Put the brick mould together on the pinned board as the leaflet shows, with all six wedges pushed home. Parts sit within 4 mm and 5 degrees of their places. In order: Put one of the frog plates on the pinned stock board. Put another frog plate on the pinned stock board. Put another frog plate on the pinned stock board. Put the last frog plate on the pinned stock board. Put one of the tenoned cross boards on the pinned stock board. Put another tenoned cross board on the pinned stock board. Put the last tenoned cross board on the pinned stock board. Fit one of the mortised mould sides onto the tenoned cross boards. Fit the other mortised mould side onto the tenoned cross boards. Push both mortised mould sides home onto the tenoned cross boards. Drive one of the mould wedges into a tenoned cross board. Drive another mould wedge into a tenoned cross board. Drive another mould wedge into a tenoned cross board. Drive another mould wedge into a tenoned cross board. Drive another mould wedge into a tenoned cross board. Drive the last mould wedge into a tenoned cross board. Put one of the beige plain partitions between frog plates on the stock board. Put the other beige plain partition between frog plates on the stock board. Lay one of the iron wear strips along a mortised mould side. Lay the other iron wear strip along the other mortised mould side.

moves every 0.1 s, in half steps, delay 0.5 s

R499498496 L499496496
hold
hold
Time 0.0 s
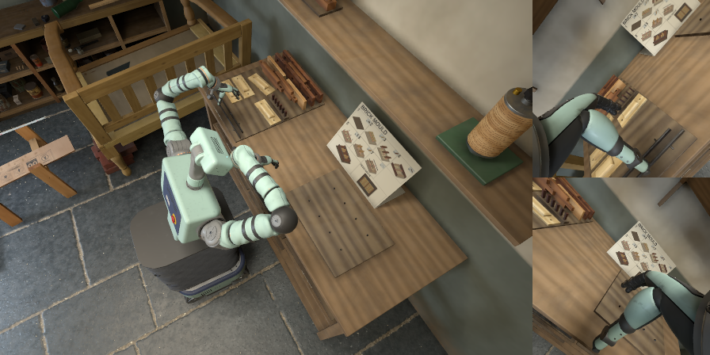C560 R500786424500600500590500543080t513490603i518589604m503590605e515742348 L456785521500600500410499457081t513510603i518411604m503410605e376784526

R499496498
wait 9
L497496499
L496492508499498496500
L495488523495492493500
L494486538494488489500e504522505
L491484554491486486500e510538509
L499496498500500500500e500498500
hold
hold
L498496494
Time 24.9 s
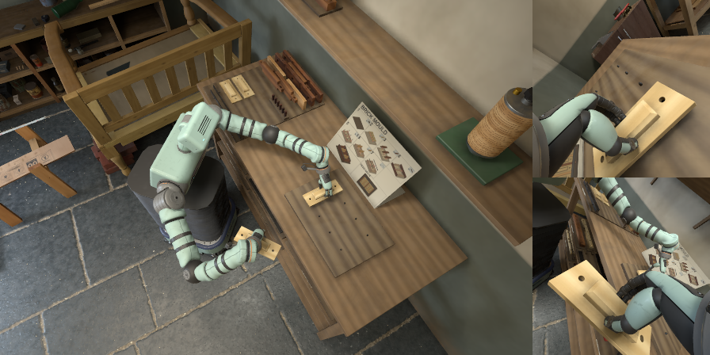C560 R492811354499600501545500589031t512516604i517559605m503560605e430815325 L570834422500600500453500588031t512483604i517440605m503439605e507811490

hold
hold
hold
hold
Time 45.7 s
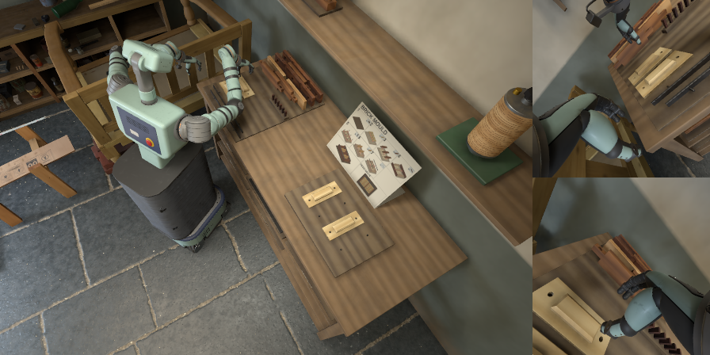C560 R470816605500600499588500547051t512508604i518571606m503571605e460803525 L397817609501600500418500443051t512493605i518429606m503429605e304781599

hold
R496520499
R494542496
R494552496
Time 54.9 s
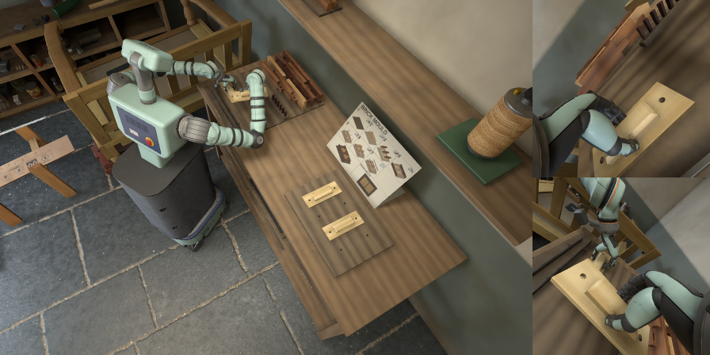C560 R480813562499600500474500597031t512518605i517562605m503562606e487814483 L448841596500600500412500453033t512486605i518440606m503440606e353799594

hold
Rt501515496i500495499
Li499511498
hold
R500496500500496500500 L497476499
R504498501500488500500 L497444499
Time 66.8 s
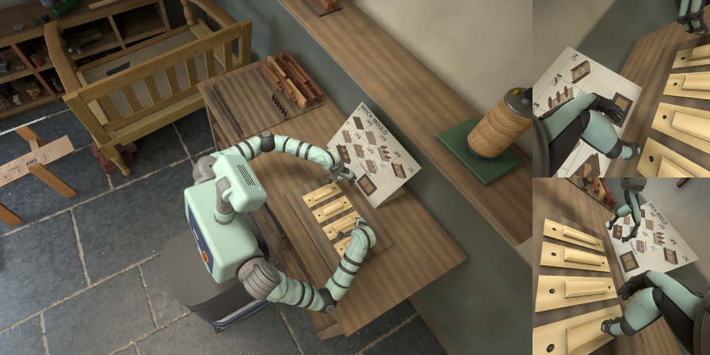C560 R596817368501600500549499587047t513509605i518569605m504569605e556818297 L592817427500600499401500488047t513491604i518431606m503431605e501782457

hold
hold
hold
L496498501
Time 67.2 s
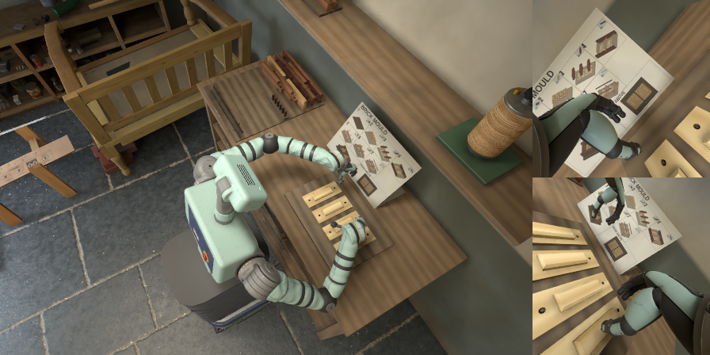C560 R595817369500600500571499570047t513509605i518569605m504569605e556818298 L595817434500600500411500455047t513491604i518431606m503431605e505780453

hold
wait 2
B500501500
B500505500
B501511500
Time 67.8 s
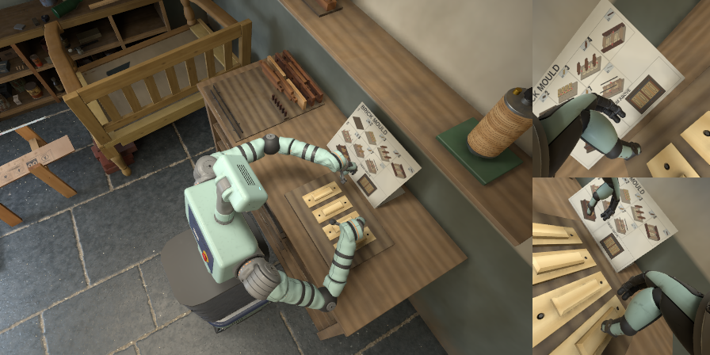C560 R594817369500600500573499568047t513509605i518569605m504569605e557818299 L596817435500600500412500452047t513491604i518431606m503431605e505780452

B501517500
B501522500
B502527500
B502533500
B502538500
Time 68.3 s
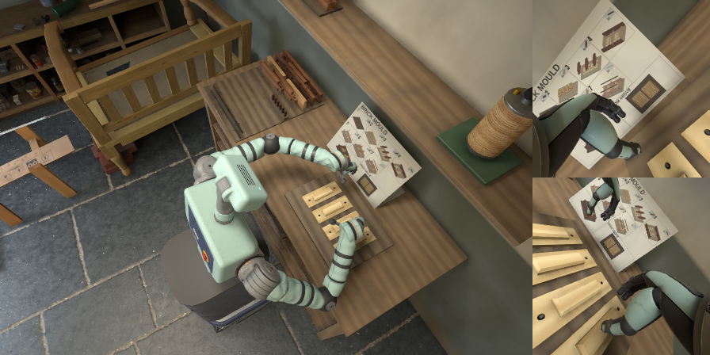C560 R594817371500600501573499568047t513509605i518569605m504569605e556818301 L595817436500600500412500452047t513491604i518431606m503431605e504780454

B503543500
B503547500
B503551499
B503555499
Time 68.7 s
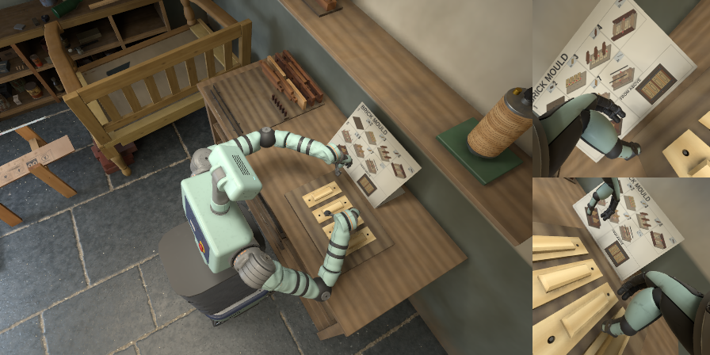C560 R589817382500600500573499568047t513509605i518569605m504569605e551818311 L590817448500600500412500452047t513491604i518431606m503431605e499780465

B504559500
B504562500
B504565500
B504567500
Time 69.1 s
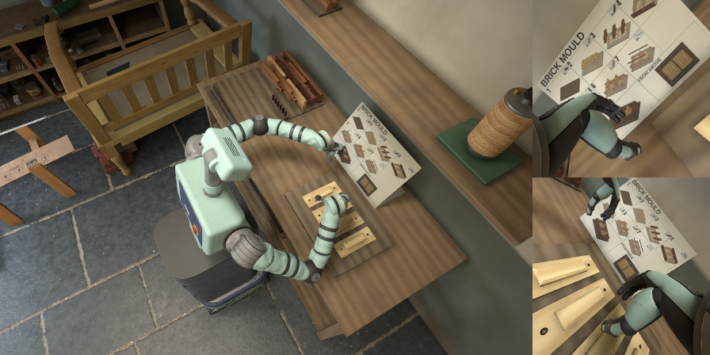C560 R580817400500600500573499568047t513509605i518569605m504569605e542818330 L581817466500600500412500452047t513491604i518431606m503431605e490780483

B504569500
B504570500
B504572500
B504573499
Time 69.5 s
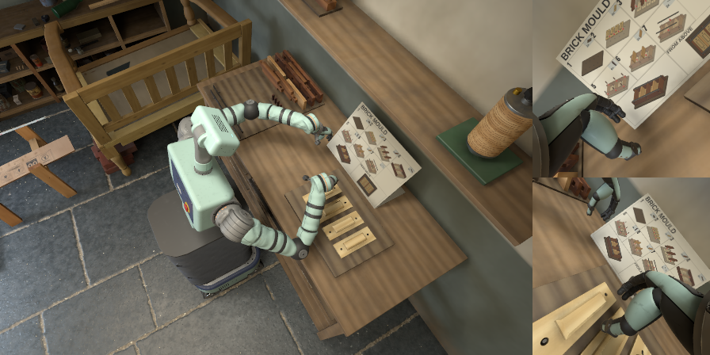C560 R568817425500600500573499568047t513509605i518569605m504569605e530818355 L570817491500600500412500452047t513491604i518431606m503431605e479780508

B504573499
B505572500
B505572500
B504571500
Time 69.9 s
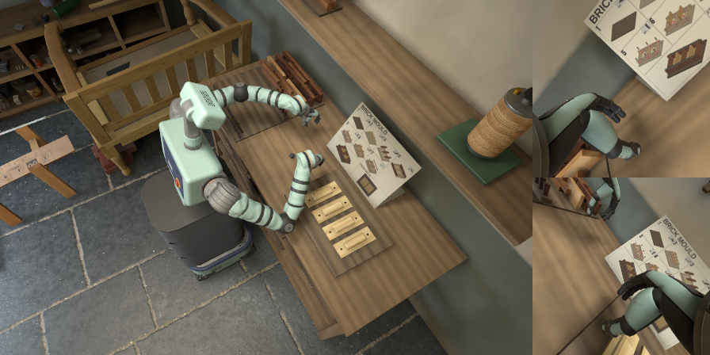C560 R555817453500600500573499568047t513509605i518569605m504569605e517818383 L556817519500600500412500452047t513491604i518431606m503431605e466780536

B504569500
B504567500
B504565500
B504562500
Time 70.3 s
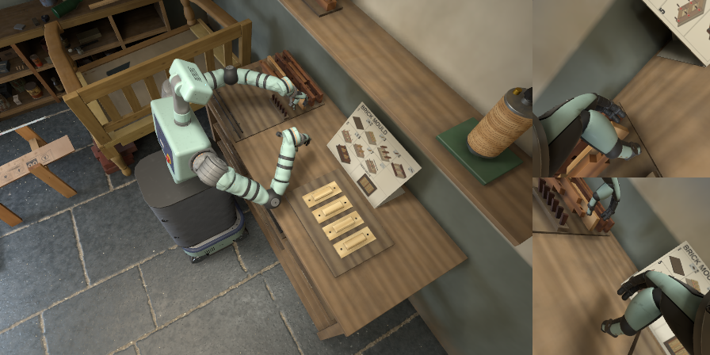C560 R541817482500600500574499568047t513509605i518569605m504569605e503818412 L543817548500600500412500452047t513491604i518431606m503431605e452780565

B504559499
B503556499
B503552500
B503547500
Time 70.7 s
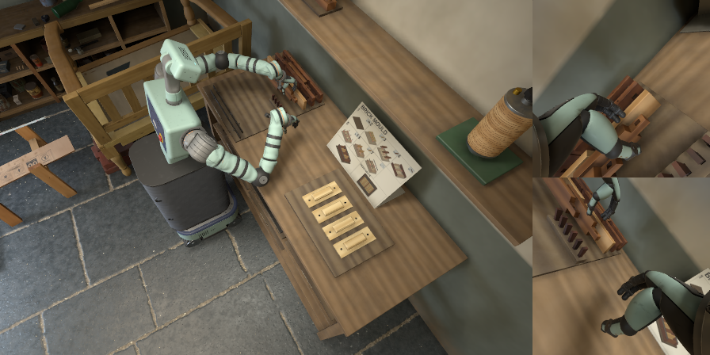C560 R529817510500600500574499568047t513509605i518569605m504569605e491818439 L530817575500600500412500452047t513491604i518431606m503431605e440780593

B502542500
B502538500
B502533500
B502528500
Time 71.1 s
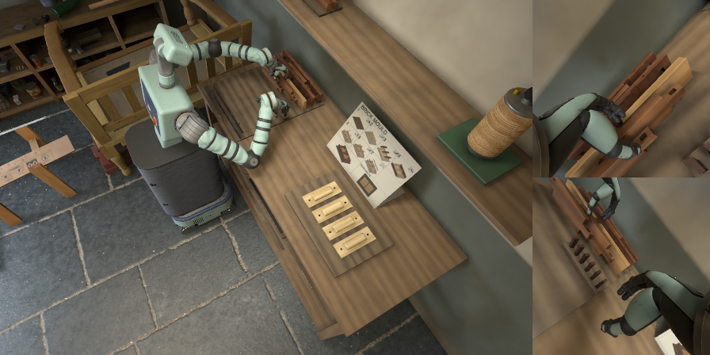C560 R518817532500600500574500568047t513509605i518569605m504569605e480818461 L519817598500600500412500452047t513491604i518431606m503431605e429780615

B501522500
B501517500
B501512500
hold
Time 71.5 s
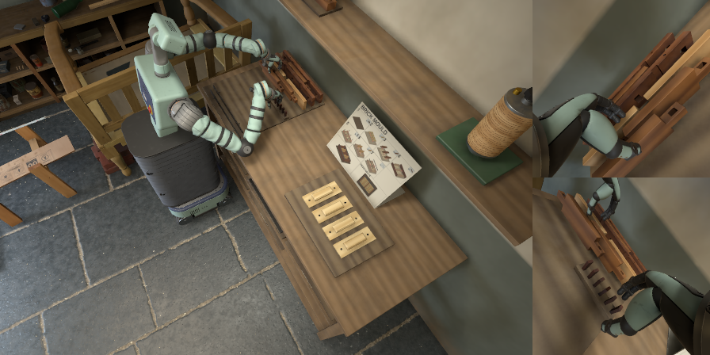C560 R511817548501600500574499568047t513509605i518569605m504569605e473818477 L512817614500600500412500452047t513491604i518431606m503431605e422780631

hold
hold
hold
hold
